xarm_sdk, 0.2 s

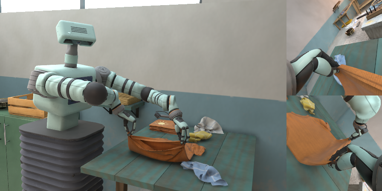R 372 30 922, 0 0 -100, 98 19 0, 0, tips 13 36 104, 19 46 105, 3 38 105. L 643 30 922, 14 -10 -98, -82 54 -17, 0, tips 10 -34 104, 18 -39 105, 3 -41 105. Base. Camera 947 -1110 1324, -40 90 -16, 91 41 3
right.set_servo_cartesian([371.8, 29.9, 921.7, -179.8, -0.2, 100.9])
right.set_gripper_position(0)
right.move_thumb(12.5, 35.7, 104.2)
right.move_index(18.8, 45.8, 104.7)
right.move_middle(2.9, 38.1, 105.2)
left.set_servo_cartesian([643.4, 30.0, 922.3, -170.1, -0.4, -123.3])
left.set_gripper_position(0)
left.move_thumb(9.9, -33.7, 103.9)
left.move_index(18.4, -39.3, 104.6)
left.move_middle(2.8, -41.4, 105.1)
base.move(0.0, 0.0, 0.0)

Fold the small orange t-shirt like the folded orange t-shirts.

right.set_servo_cartesian([370.3, 5.9, 897.3, -179.7, -0.1, 100.8])
right.move_thumb(18.3, 72.0, 79.7)
right.move_index(15.5, 22.9, 91.8)
right.move_middle(5.6, 24.8, 96.3)
left.set_servo_cartesian([641.4, 6.8, 898.6, -170.0, 0.0, -122.3])
left.move_thumb(19.0, -70.5, 80.1)
left.move_index(13.6, -14.3, 88.3)
left.move_middle(4.3, -28.4, 96.6)
base.move(0.0, -0.2, 0.0)
